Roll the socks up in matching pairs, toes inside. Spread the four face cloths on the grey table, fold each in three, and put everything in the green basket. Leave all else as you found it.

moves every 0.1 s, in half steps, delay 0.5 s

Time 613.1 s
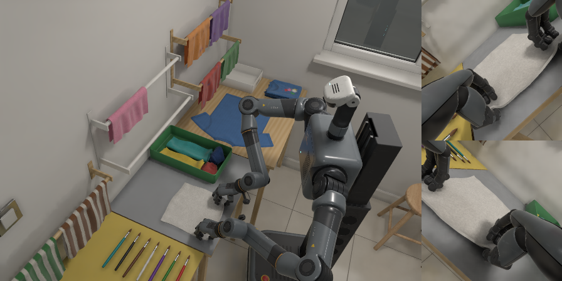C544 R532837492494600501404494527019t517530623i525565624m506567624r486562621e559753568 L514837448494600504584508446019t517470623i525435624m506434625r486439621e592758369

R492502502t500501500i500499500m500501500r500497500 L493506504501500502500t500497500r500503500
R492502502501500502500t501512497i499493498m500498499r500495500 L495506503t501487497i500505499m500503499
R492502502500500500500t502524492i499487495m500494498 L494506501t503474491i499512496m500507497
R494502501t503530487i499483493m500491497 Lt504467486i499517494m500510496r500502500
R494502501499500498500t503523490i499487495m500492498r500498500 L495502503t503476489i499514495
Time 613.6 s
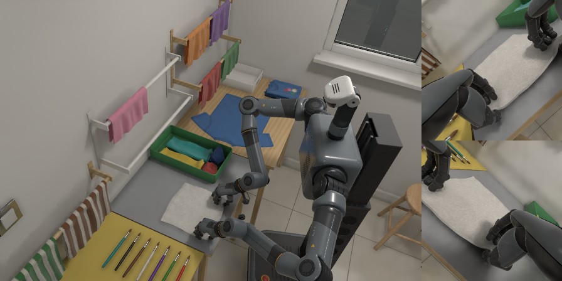C544 R531836492493600502404493527020t517528623i525565625m506565624r486565621e559753567 L514837449493600505584509446022t517473624i525435624m506434625r486436621e591759370

R497500502499500498500 Lm500505499r500502500
R497500502499500498500i499487495m500494498r500498500 L497500502499500498500i499513495m500504499r500502500
R496500500499500498500t503520491i499486495m500493498r500498500 L497500502t503482491i499514495m500505499r500502500
R496502500499500498500i499485495m500492498r500498500 L497500502t503481491i499515495m500506499r500502500
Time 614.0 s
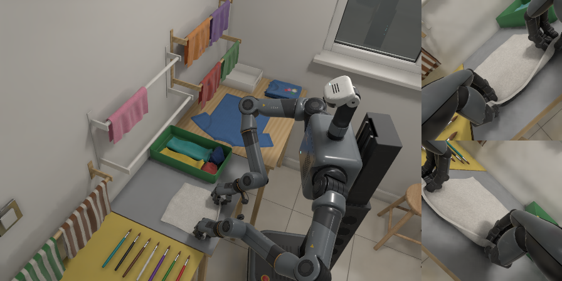C544 R530837492493600502404493527002t518541620i525558622m506562623r486560621e559753568 L512838449492600505584509446000t518457619i525441622m506441622r486440621e591760370

R498500501499500498500r500498500 Lr500502500
R498500501t503521490i499484494m500491497r500497500 L498500501499500498500t503480490i499516494m500506498r500502500
Rt503522490 Lt503479490i499516494m500507498r500503500
Rt503523489i499484493m500491497r500498500 L500502500
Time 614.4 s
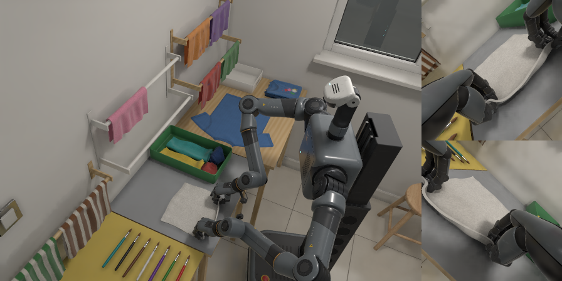C544 R529837493494600501404494527000t518543620i525558623m506561623r486558621e559753568 L512838450493600505584508446000t518455619i525441623m506443622r486442621e590760371

Rr500498500 Li499516493m500507497
Ri499483493m500490496 Lt504478489i499517493m500507497r500502500
Rt503523488
hold
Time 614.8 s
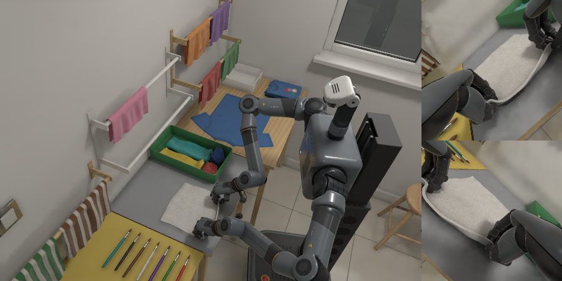C544 R529836493495600501404495527000t518542620i524557624m506559624r487555621e559752569 L512837450494600504584508446000t517455620i524442624m506444623r487445621e589759371

R498494501500500496500t503524488r500499500 L497492502498498497500i499518493
R497480502497500490500i499483493e499476510 L493480504495500491500
R495472503496500489500 L490474506493500488500m500508497
R491472505496500489500m500490496 L490472506491500489500t504477488
R490474506497500488500t503525488i499482492 L488474507491500489500r500501500
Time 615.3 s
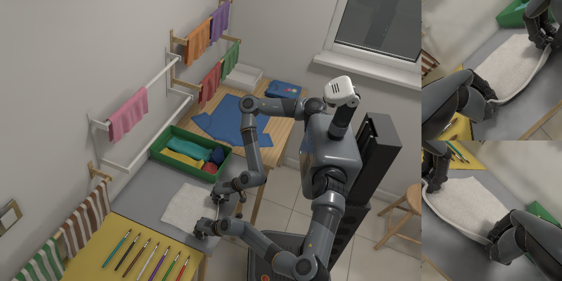C544 R529836493495600501404495527000t518542621i524556624m506559624r487553621e559752569 L512837450494600504584508446000t517455620i524442624m506444623r487447621e589759371

R488476507498500489500 L486476508492500486500i499518492
R487478505496500486500m500490496r500499500 L484478509491500484500m500508496
R483480507494500482500 L482480508489500485500t504476488e461486520
R479480508494500482500t504526487m500489496 L481480511489500485500
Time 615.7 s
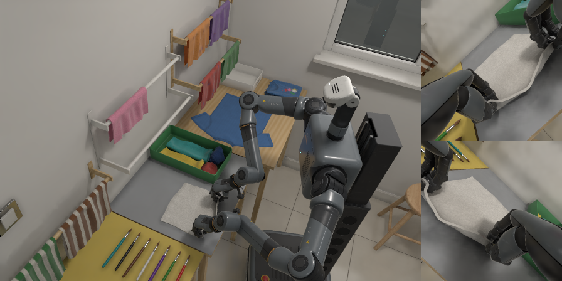C544 R527831493504600498404504527000t518542621i524556624m506559624r487553621e559748571 L510832451502600499584497446000t517455621i524443624m506445624r487448621e584755372

R476482511494500482500i498481492 L478482510488500484500
R476486511495500480500r500499500 L476484511490502483500
R475490512493500481500m500489495 L475490512490500483500
R474496511494500482500t504528486r500499500 L475498512489500485500r500501500
